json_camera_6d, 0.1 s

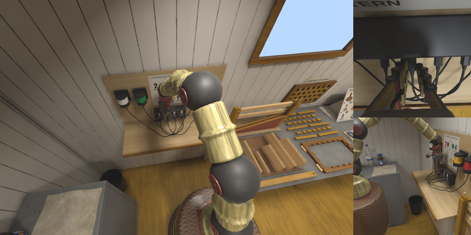R -64 11 978, -1 59 81, 98 -14 11, 16. Camera 876, 0 -63 -77
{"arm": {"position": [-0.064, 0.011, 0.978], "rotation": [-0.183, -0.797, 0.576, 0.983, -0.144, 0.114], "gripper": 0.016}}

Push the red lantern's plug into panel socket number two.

{"arm": {"position": [-0.065, 0.007, 0.981], "rotation": [-0.183, -0.797, 0.575, 0.983, -0.144, 0.113], "gripper": 0.007}}
